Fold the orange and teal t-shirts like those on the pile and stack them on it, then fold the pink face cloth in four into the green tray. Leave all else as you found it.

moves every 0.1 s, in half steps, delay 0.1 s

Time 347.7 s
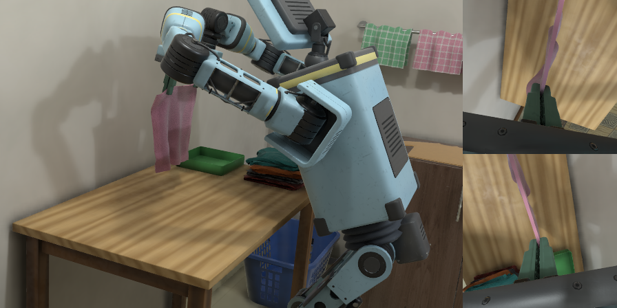C515 R478581744479597494410483541003e538559801 L461582704480598498590517460003e478546630

hold
hold
hold
hold
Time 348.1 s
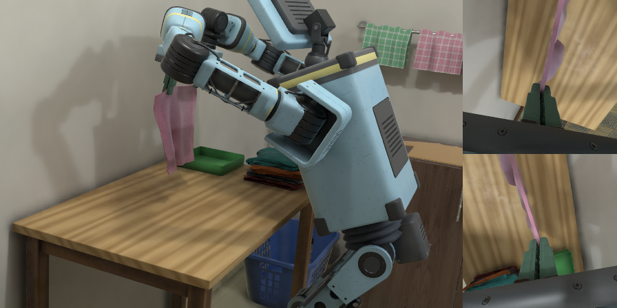C515 R478581744479597494410483541003e538559801 L461582704480598498590517460003e478546630

hold
hold
hold
hold
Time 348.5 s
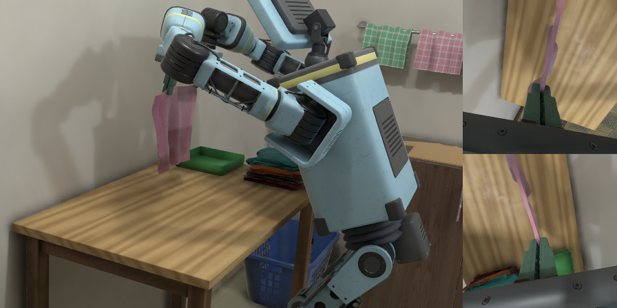C515 R478581744479597494410483541003e538559801 L461582704480598498590517460003e478546630

hold
hold
hold
hold
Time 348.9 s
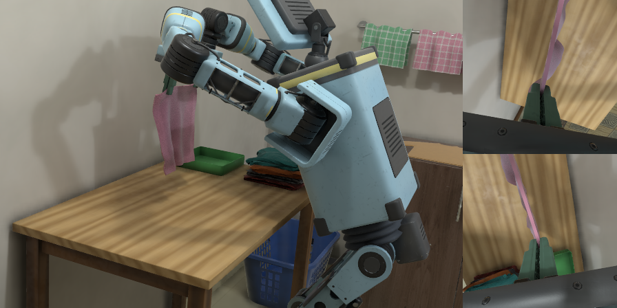C515 R478581744479597494410483541003e538559801 L461582704480598498590517460003e478546630

hold
hold
hold
hold
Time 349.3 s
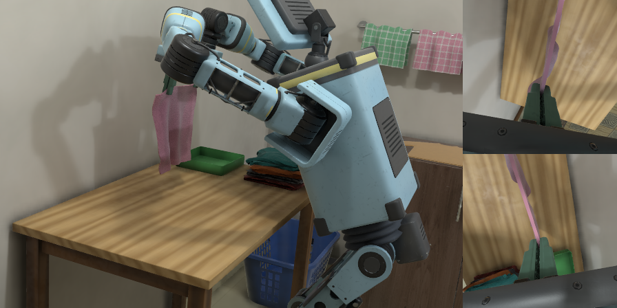C515 R478581744479597494410483541003e538559801 L461582704480598498590517460003e478546630

hold
hold
hold
hold
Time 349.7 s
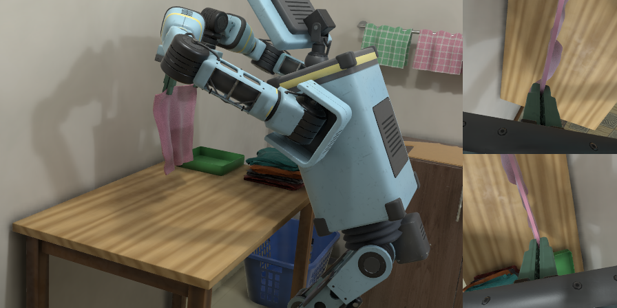C515 R478581744479597494410483541003e538559801 L461582704480598498590517460003e478546630

hold
hold
hold
hold
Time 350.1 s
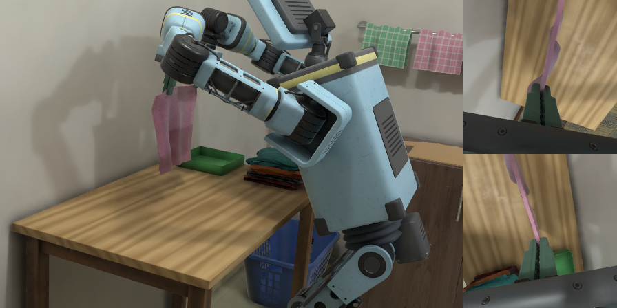C515 R478581744479597494410483541003e538559801 L461582704480598498590517460003e478546630

hold
hold
hold
hold
